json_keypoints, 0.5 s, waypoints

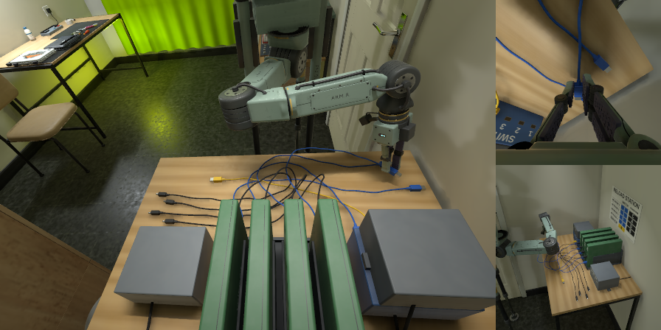R 629 220 58, 21 15 -97, -57 82 1, 14. Camera 1054 -142 592, -67 -5 -74, 5 99 -11
{"arm": {"points": [604.2, 202.0, 174.0, 638.6, 206.5, 57.9, 619.4, 234.2, 58.2]}}

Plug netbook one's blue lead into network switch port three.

{"arm": {"points": [704.7, 159.3, 174.8, 735.5, 150.3, 58.8, 735.4, 170.3, 58.9]}}
